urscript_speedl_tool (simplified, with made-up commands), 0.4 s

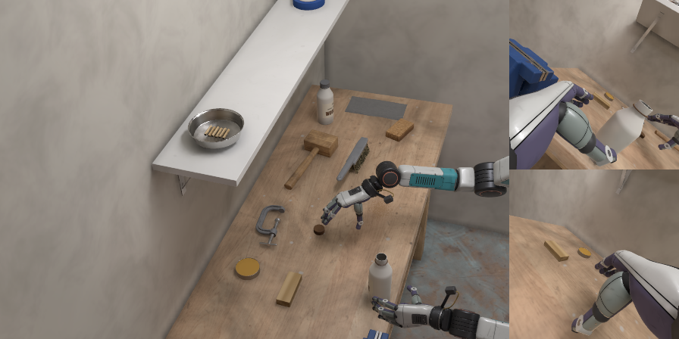R 158 1557 1545, -28 93 -24, -95 -30 -4, 93, tips 15 -10 122, 21 104 119, 4 105 123, -13 105 120, -29 102 98. L 273 1543 1232, -35 28 90, 94 3 35, 93, tips 15 10 122, 21 -103 119, 4 -105 123, -13 -106 119, -28 -102 98. Camera 1661, -5 64 76, 100 8 0

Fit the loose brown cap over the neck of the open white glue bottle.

right: speedl(in_tool([-0.126, 0.055, -0.003, -0.09, -0.63, -0.08]), a=5)
right: rq_move(0)
right: set_thumb([0.000, 0.000, 0.000])
right: set_index([0.000, 0.000, 0.000])
right: set_middle([0.000, 0.000, 0.000])
right: set_ring([0.000, 0.000, 0.000])
right: set_little([0.000, 0.000, 0.000])
left: speedl(in_tool([0.000, 0.000, 0.000, 0.00, 0.00, 0.00]), a=5)
left: rq_move(0)
left: set_thumb([0.000, 0.000, 0.000])
left: set_index([0.000, 0.000, 0.000])
left: set_middle([0.000, 0.000, 0.000])
left: set_ring([0.000, 0.000, 0.000])
left: set_little([0.000, 0.000, 0.000])
